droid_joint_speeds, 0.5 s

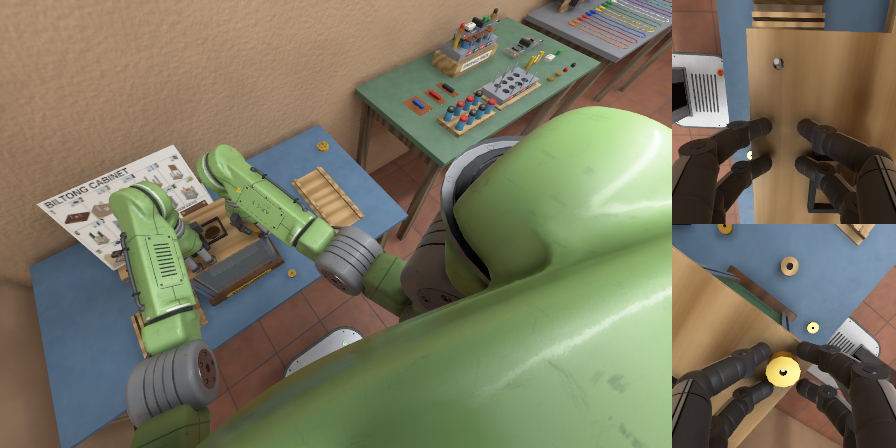R joints -21 -10 75 39 132 131 -67, 495 -43 1016, 0 0 -100, -77 -64 0, 21, tips 19 -18 147, 18 18 147, -18 19 146, -18 -18 146. L joints -11 -14 73 47 130 134 -37, 500 116 1014, 1 0 -100, 100 2 1, 21, tips 18 18 146, 18 -18 147, -18 -18 147, -18 18 147. Torso joints 848. Base. Camera 84 -36 1676, 39 -26 -88, -56 -83 0

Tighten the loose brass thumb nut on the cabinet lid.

[0.00, -0.05, 0.24, -0.30, 0.11, -0.18, -1.85, 0.84, 0.000, 0.000, 0.000, 0.000, 0.000, 0.000, 0.000, 0.000, 0.000, 0.000, 0.000, 0.000, 0.00, 0.00, 0.00, 0.00, 0.00, 0.00, 0.00, 0.78, 0.000, 0.000, 0.000, 0.000, 0.000, 0.000, 0.000, 0.000, 0.000, 0.000, 0.000, 0.000, 0.000, 0.000, 0.000, 0.000]
